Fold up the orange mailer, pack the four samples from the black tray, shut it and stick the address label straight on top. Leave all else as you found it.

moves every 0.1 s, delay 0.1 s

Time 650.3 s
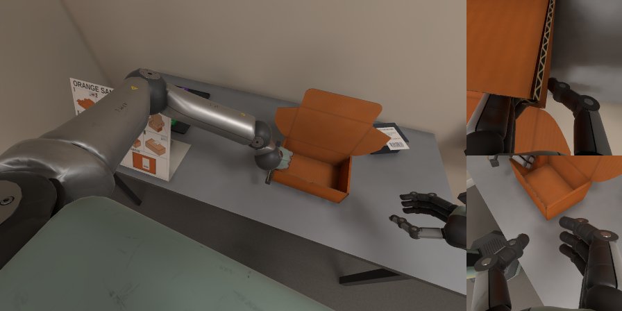C555 R610625299454567559579500561044t500469645i523530647m500530646r477530646e635549185 L544657365535576554412508546003t500511644i523490646m500490646r477490646e449568348 E524554

B507571459
B507570460
R500500499 B507569460
B506567461
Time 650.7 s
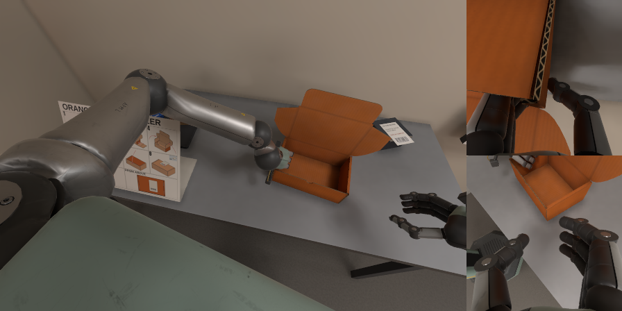C555 R611624299454567559579500561044t500469645i523530647m500530646r477530646e640549185 L544658365536576554412508546003t500511644i523490646m500490646r477490646e452568345 E524554

B506564463
B506561464
B505557467
B504552470
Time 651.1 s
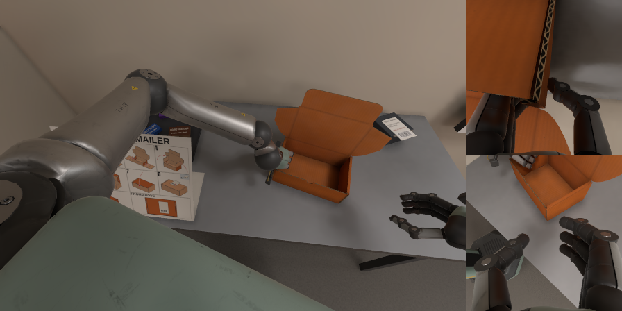C555 R611624299454567559579500561044t500469645i523530647m500530646r477530646e640549185 L544658365536576554412508546003t500511644i523490646m500490646r477490646e452569345 E524554

B504546473
B504541476
B503535480
B502527485
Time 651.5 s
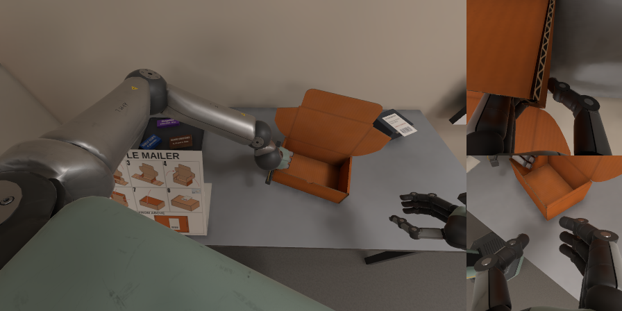C555 R611624299455567559579500561044t500469645i523530647m500530646r477530646e637549184 L544658365536576554412508546003t500511644i523490646m500490646r477490646e451568347 E524554

B501520488
B501512492
B500506497
hold
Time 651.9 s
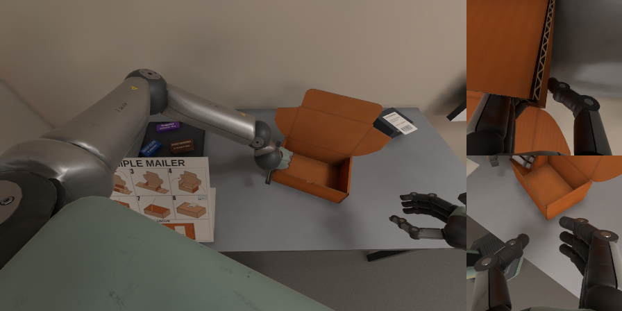C555 R611624299455567559579500561044t500469645i523530647m500530646r477530646e637549184 L544658365536576554412508546003t500511644i523490646m500490646r477490646e451568347 E524554

hold
hold
hold
hold
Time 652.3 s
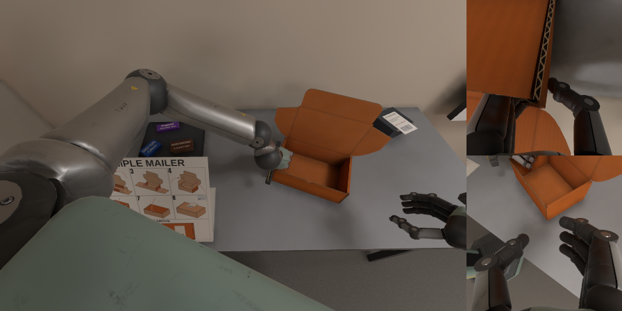C555 R611625299454567559579500561044t500469645i523530647m500530646r477530646e636549184 L544658365535576554412508546003t500511644i523490646m500490646r477490646e450568348 E524554

L481499508
L464499515t500473484i500517492r500516492
L456499518500501500500e459488500
L455498519e459486498
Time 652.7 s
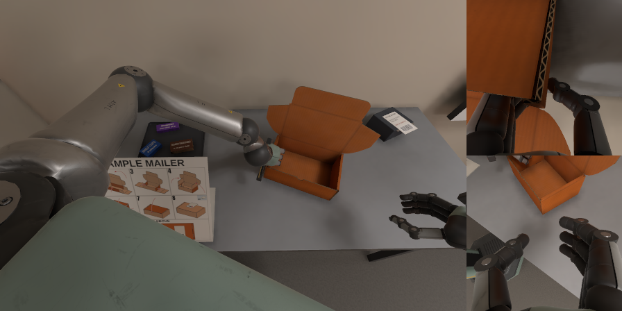C555 R610625299454567559579500561044t500469645i523530647m500530646r477530646e636549184 L534658369535576554412508546003t500511644i523490646m500491646r477490645e442567348 E524554

L457499519e460488496
L457499519501501500500e461490493
L458500518e463492491
L458499519e464491490
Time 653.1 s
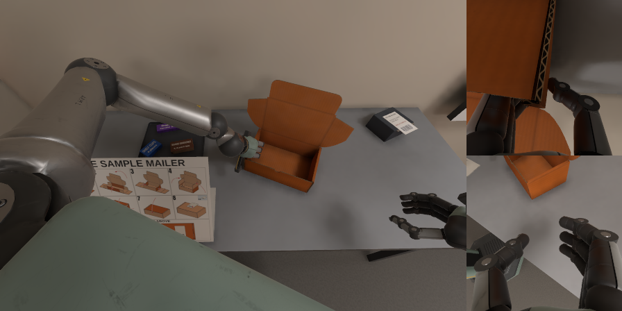C555 R611625299454567559579500561044t500469645i523530647m500530646r477530646e636549184 L516657377536576554412508548003t500511644i523490646m500491646r477491645e425561346 E524554

L457499519500501500500e466492488
L457499519e466494486
L457499519e468495485
L461500517500501500500t500479489i500513494m500513494r500512494e473496486
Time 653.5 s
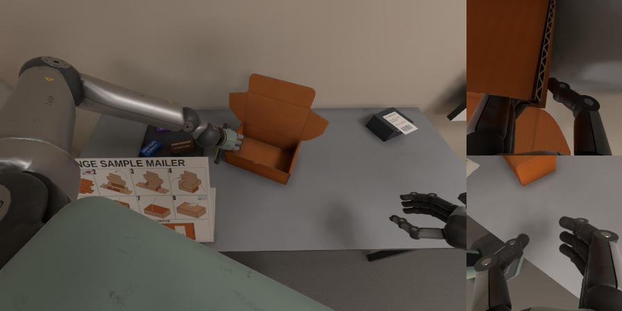C555 R611624299454567559579500561044t500469645i523530647m500530646r477530646e636549184 L499657386537576553413508548003t500511644i523490646m500491646r477491645e409558341 E524554

L474499511t500493497i500504498m500504498r500504498e483496491
L491499503t500501500i500499500m500499500r500499500e496498498
Le501499501
hold
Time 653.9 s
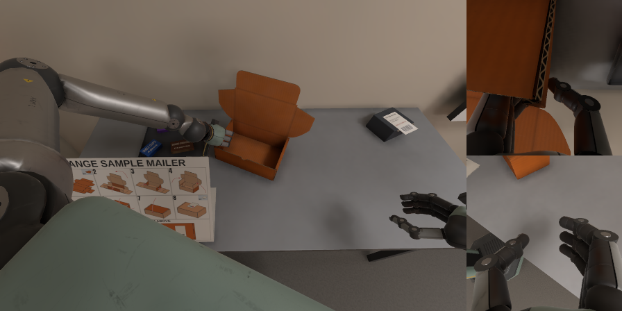C555 R611624299454567559579500561044t500469645i523530647m500530646r477530646e637549184 L490657390537576553413508549006t500513644i523489646m500489646r477489646e402556337 E524554

Lt500500499i500499500m500499500r500499500
Lt500502500i500497500m500497500r500497500
Lt500507500i500492500m500491500r500492500
Lt500510500i500491500m500491500r500492500
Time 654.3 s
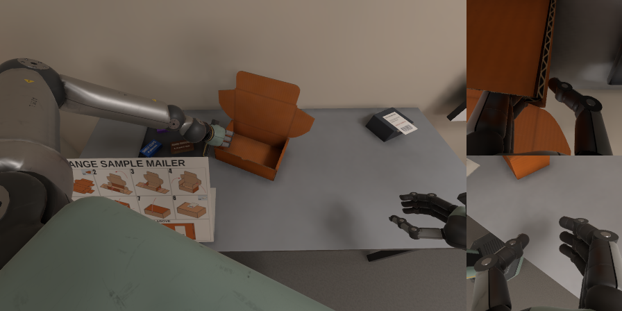C555 R611625299454567559579500561044t500469645i523530647m500530646r477530646e636549184 L490658390537576553413508549010t500515644i523487646m500487646r477487646e402557337 E524554

Lt500507500
Li500497500m500497500r500497501
Lt500501501
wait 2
L499496499
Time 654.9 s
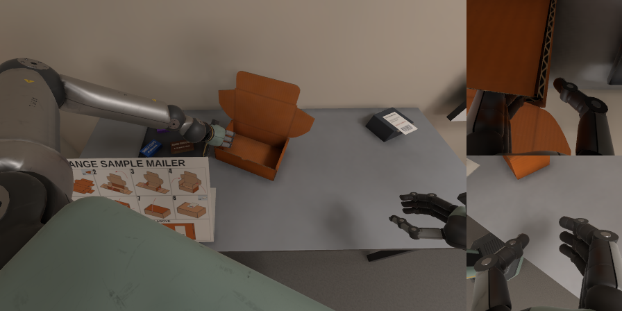C555 R611625299454567559579500561044t500469645i523530647m500530646r477530646e636549184 L490658390537576553413508549026t500523645i523479647m500479646r477479647e402557337 E524554

L499479499
L499461499
L496456499498500499500
L493461498496501499500e486481493
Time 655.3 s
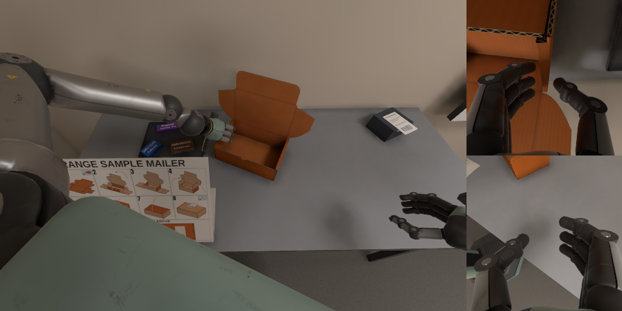C555 R611625299454567559579500561044t500469645i523530647m500530646r477530646e636549184 L490647389537576553413508549026t500523645i523479647m500479646r477479647e399553335 E524554

L488475498491504498500
L484488499487506497500
L481495499485506497500
L480497497484506497500
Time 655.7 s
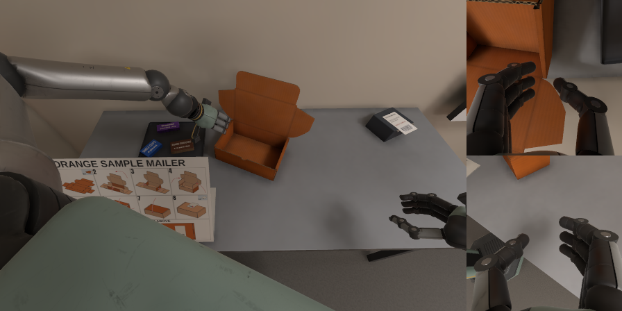C555 R611625299454567559579500561044t500469645i523530647m500530646r477530646e636549184 L485638389543582539417519552026t500523645i523479647m500479646r477479647e392547331 E524554

L480496497484506497500
L480497497485507498500t500501500i500498500m500499500r500498500
L478501499491512504500t500505500i500495500m500495500r500495500
L474506500498518511500t500508500i500492500m500492500r500491500
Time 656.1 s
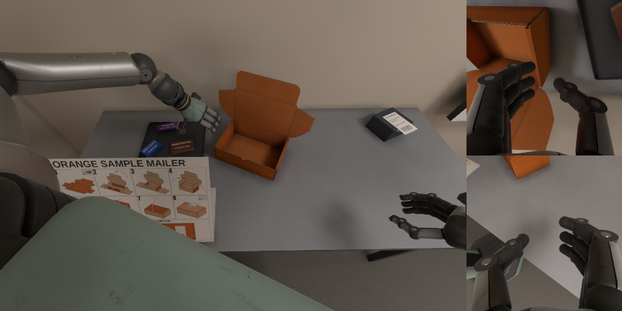C555 R611625299454567559579500561044t500469645i523530647m500530646r477530646e637549184 L476637387548587515423533555027t500523645i523478647m500478646r477479647e390546328 E524554

L473509501501520515500t500511500i500490500m500489500r500489500
L473510501502520515500t500512500i500489500m500489500r500489500
L472510500502521515500t500512500i500488500m500488500r500489500e517489512
L471509500502521516500t500512500i500488500m500488500r500488500e518489512
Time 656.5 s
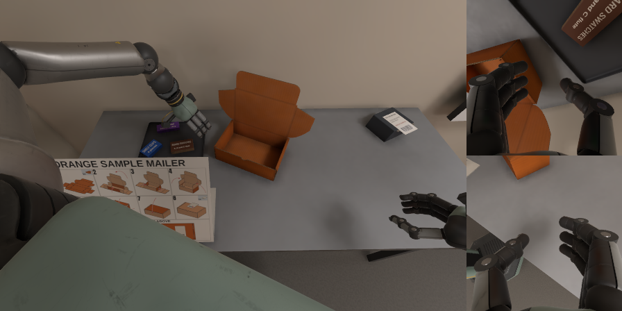C555 R611625299454567559579500561044t500469645i523530647m500530646r477530646e636549184 L464641387532595504438518576050t500534645i523467647m500467647r477467647e394543332 E524554

L473509500502520515500t500510500i500490500m500491500r500490500e517496511
L473510500501520515500i500494500e514501510
L474510500501520514500
L477509500502517513500
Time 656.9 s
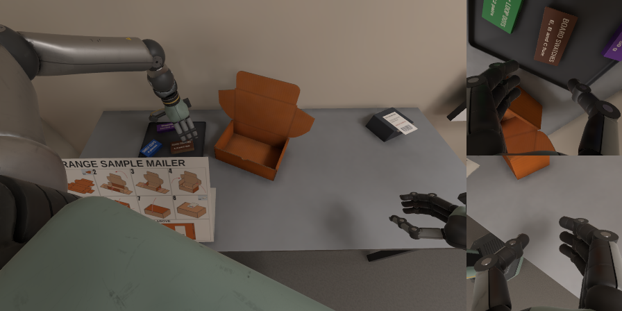C555 R611625299454567559579500561044t500469645i523530647m500530646r477530646e636549184 L451646388511599499462505593070t500545645i523456647m500457647r477456647e400541336 E524554

L485505500502511509500m500499500e506503504
L493501499501505504500e503506502
L496500498500502502500
hold
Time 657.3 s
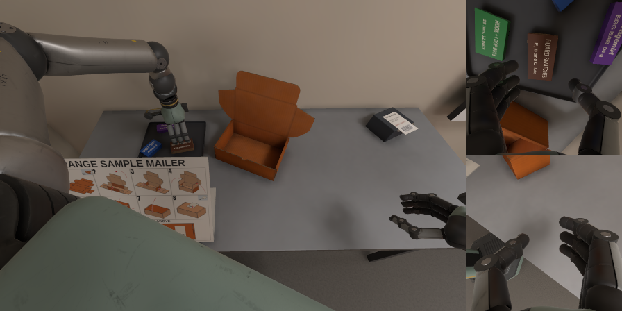C555 R611625299454567559579500561044t500469645i523530647m500530646r477530646e636549184 L446647388501600500476500597072t500546645i523456647m500456647r477455647e402542337 E524554

hold
hold
hold
L497517496
L494533493t500499500i500502500m500502500r500501500
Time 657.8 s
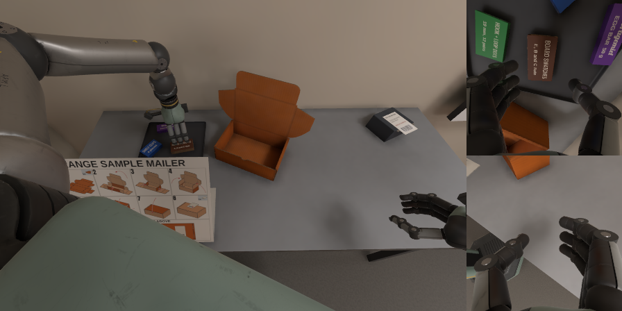C555 R611625299454567559579500561044t500469645i523530647m500530646r477530646e636549184 L446648388500600500477500597072t500546645i523456647m500456647r477455647e403542338 E524554

L494533493t500498500i500501500m500501500
L498524497t500494500i500503500m500503500r500503500
L499519499t500500499i500501500m500501500r500500499
L499517499t500496500i500503500m500503500r500503500
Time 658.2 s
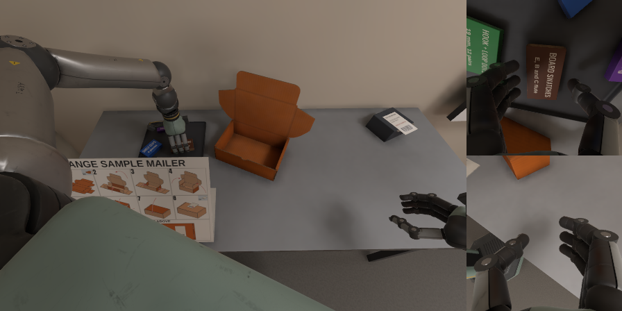C555 R611625299454567559579500561044t500469645i523530647m500530646r477530646e637549184 L444661386500600500477500597068t500543645i523457647m500458647r477457647e404548338 E524554

L500511499t500499500i500501500m500501500r500501500
Lt500495500i500504500m500505500r500505500
Lt500493500i500507500m500507500r500507500
Lt500495500i500511500m500510500r500510500
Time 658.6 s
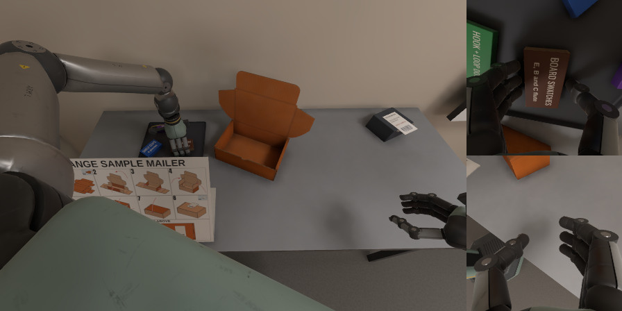C555 R611625299454567559579500561044t500469645i523530647m500530646r477530646e636549184 L444665386500600499477500597060t500539645i523460647m500462647r477461647e405550339 E524554

Lt500495500i500505500m500505500r500505500
Lt500495500i500505500m500505500r500505500
Lt500498500i500501500m500501500r500501500
Lt500494499i500503500m500503500r500503500
Lt500490498i500505499m500505499r500505499
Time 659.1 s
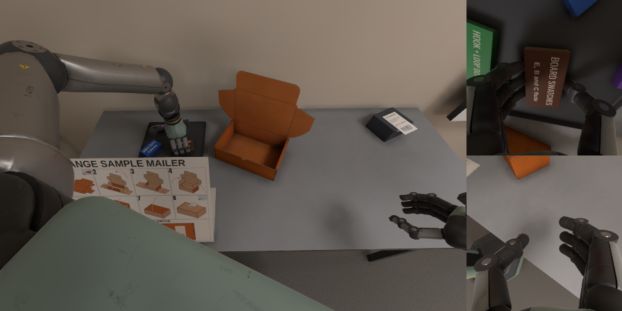C555 R611625299454567559579500561044t500469645i523530647m500530646r477530646e636549184 L444665386500600499477501597052t500536645i523465647m500466647r477466647e405550339 E524554

L499497499t500489497i500506499m500506499r500506499
L499479499t500489498i500507499m500508499r500508499
L501458499
L507450498e494477496
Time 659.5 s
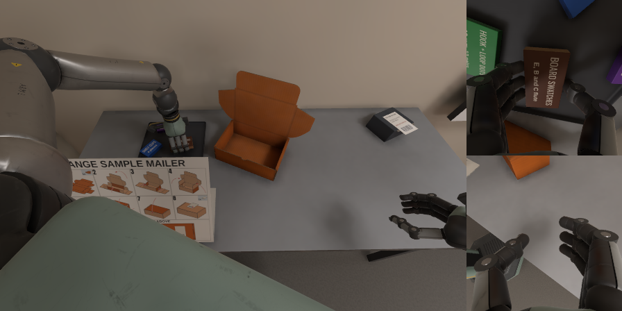C555 R611625299454567559579500561044t500469645i523530647m500530646r477530646e637549184 L444659386500600500477500597050t500535645i523466646m500467647r477467647e404549338 E524554

L516454495500498500500t500489498r500507499
L530468493499491500500
L542482491499484500500
L549492491499482500500
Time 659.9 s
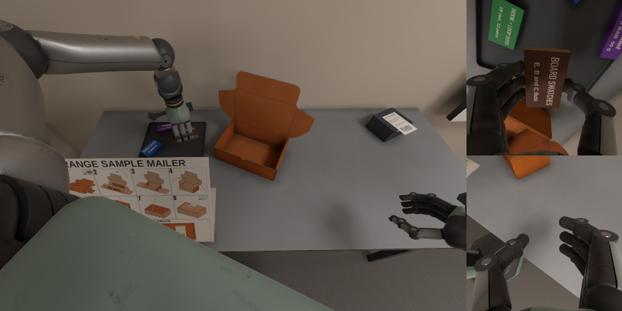C555 R611625299454567559579500561044t500469645i523530647m500530646r477530646e637549185 L454643384500600500468500595050t500535645i523467646m500467647r477467647e403541338 E524554

L549497490500483500500
L550499489500484500500e534500515
L548499489499485499500e537500514
L548499490499485499500
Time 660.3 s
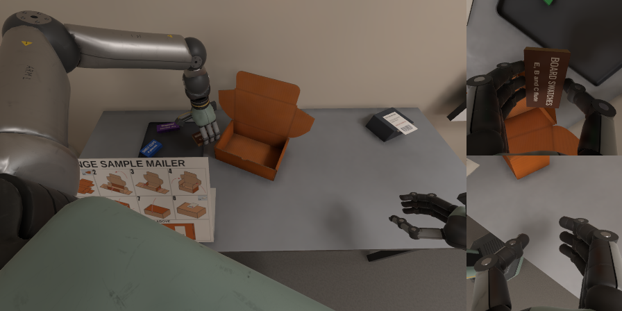C555 R611625299454567559579500561044t500469645i523530647m500530646r477530646e636549184 L475642380500600500445500584050t500535645i523467646m500467647r477467647e416541344 E524554

L550500490500484499500
L548500490500484500500
L549499490500484500500e544501507
L550499489500485499500e546496505
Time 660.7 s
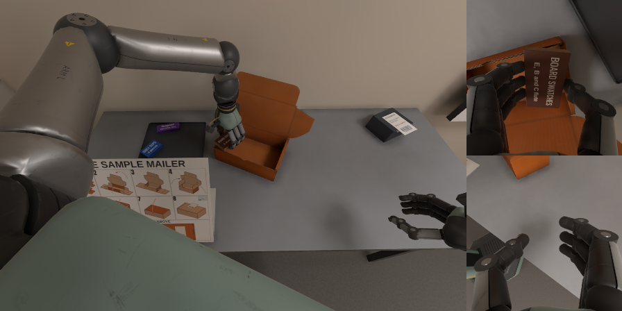C555 R611625299454567559579500561044t500469645i523530647m500530646r477530646e636549184 L497642376500600500427500568050t500535645i523467646m500467647r477467647e432543348 E524554

L548498490500485499500e546496502
L546498490500485499500e544501500
L540501491500487500500
L527498494500491499500
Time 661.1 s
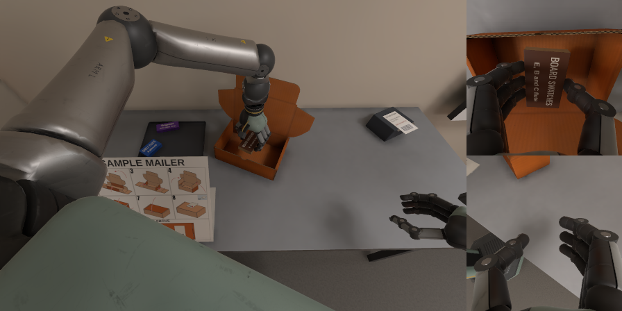C555 R611624299454567559579500561044t500469645i523530647m500530646r477530646e636549184 L518641372500600500413500550050t500535645i523467646m500467647r477467647e451541350 E524554

L512500497
L503499499500498500500
hold
hold
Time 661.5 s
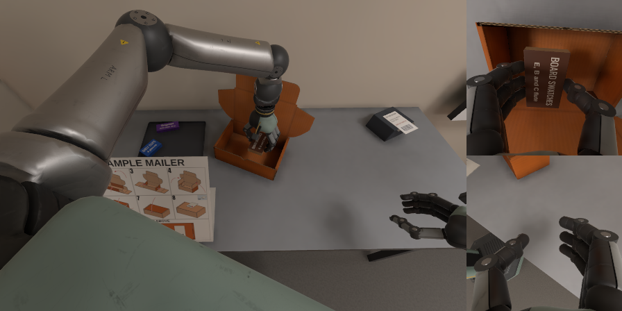C555 R610624299454567559579500561044t500469645i523530647m500530646r477530646e636549184 L523641371500600500410500544050t500535645i523467646m500467647r477467647e458542349 E524554

hold
L501517500
L503535501
L504542501
L504539502
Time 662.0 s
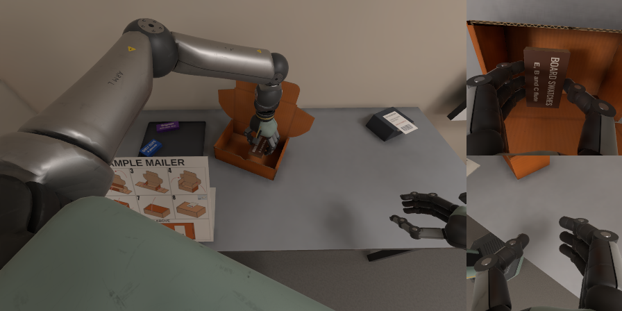C555 R611624299454567559579500561044t500469645i523530647m500530646r477530646e636549184 L524648371500600500410500544050t500535645i523467646m500467647r477467647e460547349 E524554

L502528501501499499500
L500516500
L499511499
L498511499500500500500t500491498i500504499m500505499r500505499
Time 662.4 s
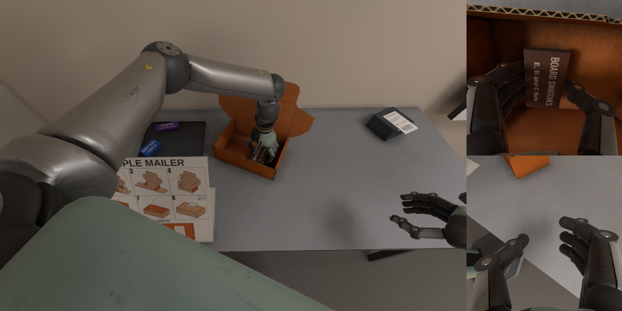C555 R610624299454567559579500561044t500469645i523530647m500530646r477530646e636549184 L526661372500600500410500543050t500535645i523467646m500467647r477467647e464555348 E524554

Lt500497500i500501500m500502500r500502500
L499501500t500501500i500499500m500499500r500499500
hold
Lt500501500i500499500m500499500r500499500
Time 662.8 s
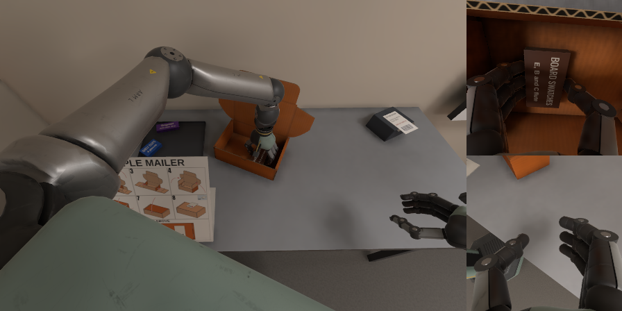C555 R610624299454567559579500561044t500469645i523530647m500530646r477530646e636549184 L526665372500600500410500543053t500537645i523466646m500466647r477466647e465557348 E524554

Li500499500m500499500r500499500
Lt500503500i500497500m500497500r500497500
Lt500505500i500496500m500496500r500496500
Lt500504500r500496500
Lt500502500
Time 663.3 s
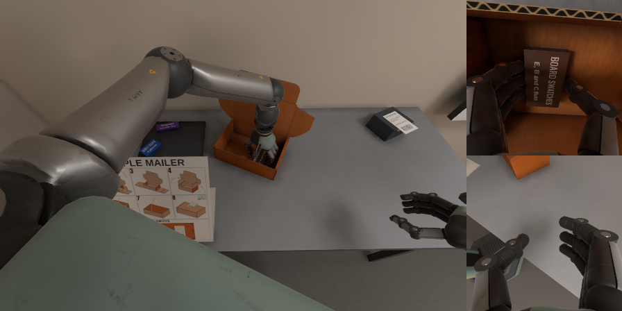C555 R611624299454567559579500561044t500469645i523530647m500530646r477530646e636549184 L526665372500600500410500543058t500539645i523463646m500463647r477464647e465557348 E524554

L499495499
L499476499m500499500e499485502
L499455500e494473503
L498446499e492468503
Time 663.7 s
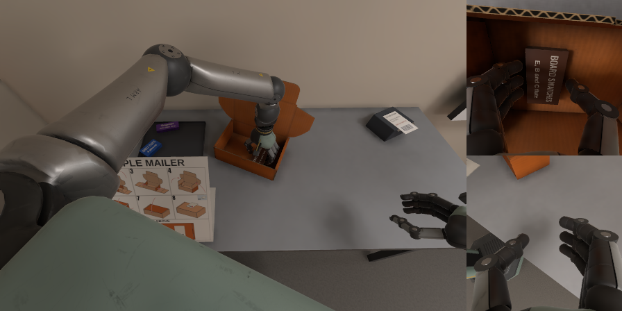C555 R610624299454567559579500561044t500469645i523530647m500530646r477530646e636549184 L526661371500600500410500543061t500541645i523461646m500462647r477461647e464554348 E524554

L495449498t500502500i500498500m500498500r500498500e492467501
L477468502t500503500i500497500m500497500r500497500e479475502
L458491504i500497500m500497500
L448503505499501500500
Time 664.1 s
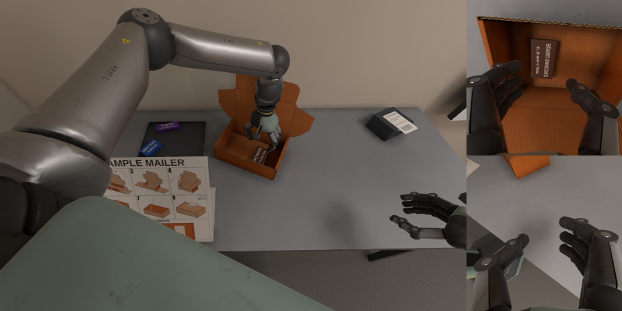C555 R610624299454567559579500561044t500469645i523530647m500530646r477530646e636549184 L522641372500600501410500543064t500542645i523460646m500460647r477460647e456541349 E524554

L446503506
L448502505500501500500
L449502505
L448502505500501501500e461499493
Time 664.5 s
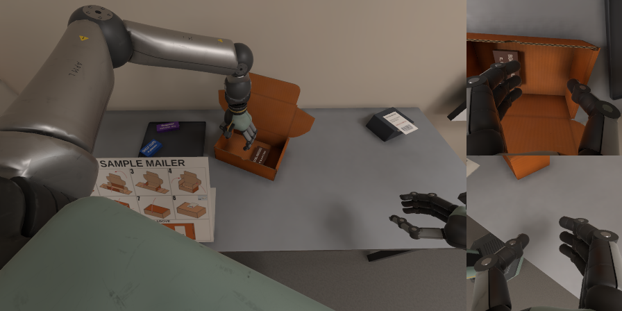C555 R611624299454567559579500561044t500469645i523530647m500530646r477530646e636549184 L498642375501600500410501545067t500543645i523459646m500458647r477459647e432541348 E524554

L447502505e462498491
L447502506500501500500e463498489
L448502505
L447502505500501500500
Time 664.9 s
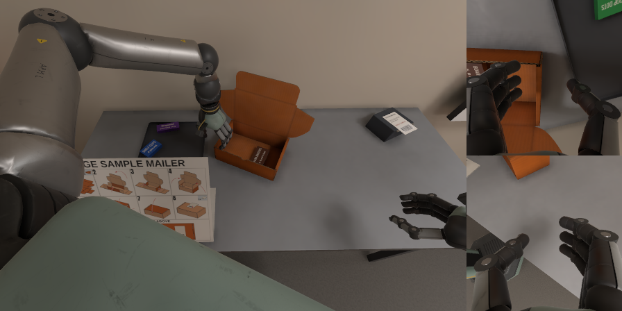C555 R611625299454567559579500561044t500469645i523530647m500530646r477530646e636549184 L478644377500600500411500546067t500543645i523458646m500458647r477459647e419540345 E524554

L449502505
L447502505
L448502505
L449502505501501500500
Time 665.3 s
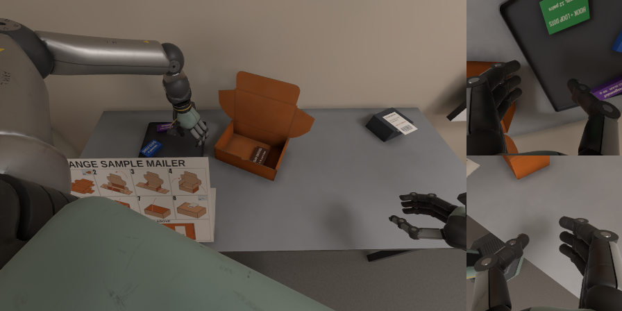C555 R611625299454567559579500561044t500469645i523530647m500530646r477530646e636549184 L456645379501600500411501546067t500543645i523458646m500458647r477459647e403542338 E524554

L449502505e477499483
L448502505500501501500e479500484
L450501505e482503485
L453502504
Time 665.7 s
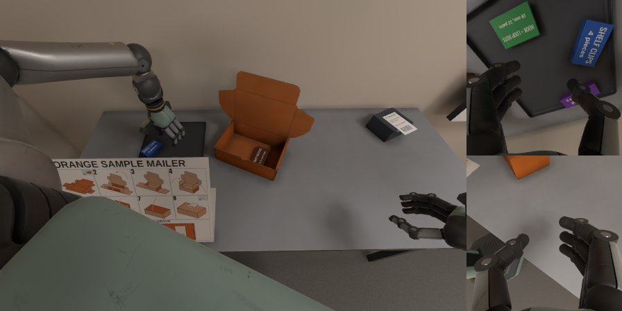C555 R611625299454567559579500561044t500469645i523530647m500530646r477530646e637549184 L433646382501600500412501548067t500543645i523458646m500458647r477459647e392542330 E524554

L457501504
L472501502
L486500501500501500500
L495499500
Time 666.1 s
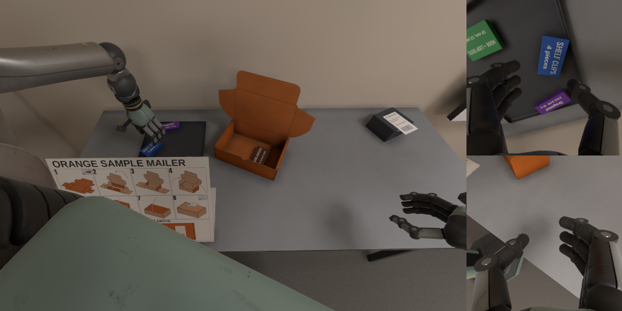C555 R611624299454567559579500561044t500469645i523530647m500530646r477530646e637549184 L416647384501600500412501548067t500543645i523458646m500458647r477459647e386544324 E524554

L499499499
hold
hold
hold
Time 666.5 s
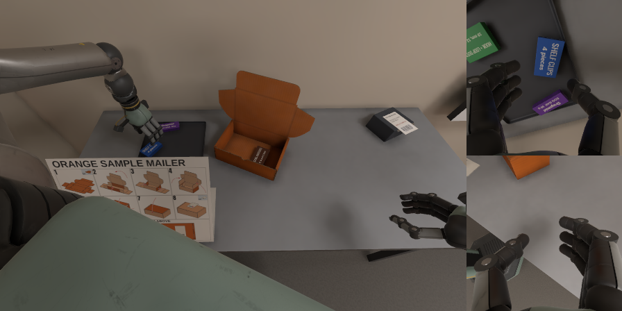C555 R611624299454567559579500561044t500469645i523530647m500530646r477530646e637549184 L415647384500600500413501549067t500543645i523458646m500458647r477459647e385544324 E524554

hold
hold
L501499499
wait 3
L497517497501504500500
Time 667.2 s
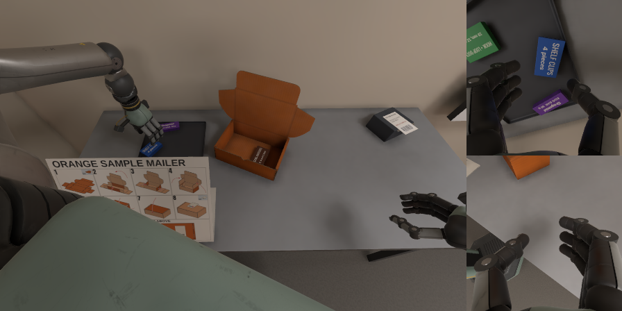C555 R611624299454567559579500561044t500469645i523530647m500530646r477530646e637549184 L415647384500600500413501549067t500543645i523458646m500458647r477459647e385544324 E524554

L495534496501508500500t500498500i500502500m500502500r500501500
L496534497500506500500t500497500r500502500
L498525499t500499500m500501500r500501500
L499520498
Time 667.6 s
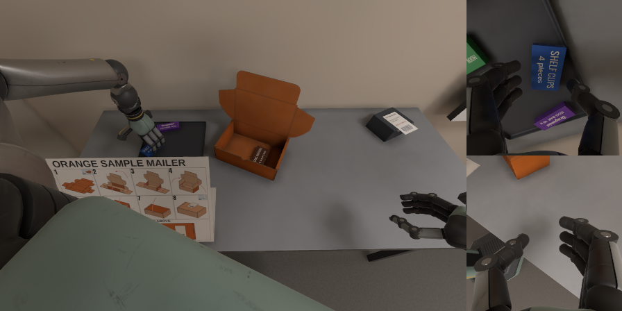C555 R611624299454567559579500561044t500469645i523530647m500530646r477530646e637549184 L414659383500600500417501555064t500542645i523460646m500460647r477460647e387547325 E524554

L500518498
L500510499
hold
hold
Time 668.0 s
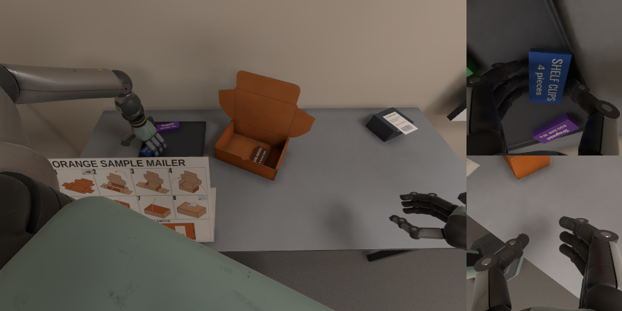C555 R611624299454567559579500561044t500469645i523530647m500530646r477530646e637549184 L414665383501600500417501555064t500542645i523460646m500460647r477460647e389549327 E524554

Lt500498500i500502500m500502500r500502500
Lt500495500i500505500m500505500r500505500
Lt500492500i500508500m500509500r500508500
Lt500489500i500510500m500511500r500511500
Lt500497499i500502500m500501500r500502500
L500500499t500492498i500504499m500503499r500504499
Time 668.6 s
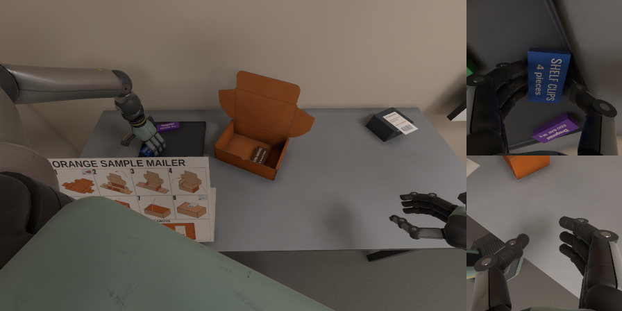C555 R611624299454567559579500561044t500469645i523530647m500530646r477530646e637549184 L414665383500600500417500555050t500536645i523467646m500467647r477467647e389549327 E524554

Lt500489497i500505499m500505499r500505499
hold
L500496499t500490498i500507499m500506499r500506499
L500477499r500506499
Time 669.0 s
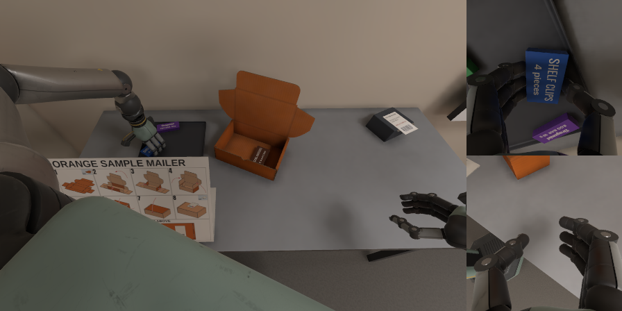C555 R611624299454567559579500561044t500469645i523530647m500530646r477530646e637549184 L414665383501600500417501555046t500532644i523469646m500469646r477469646e389549327 E524554

L501457499
L507450498
L517454498
L532467499500499501500
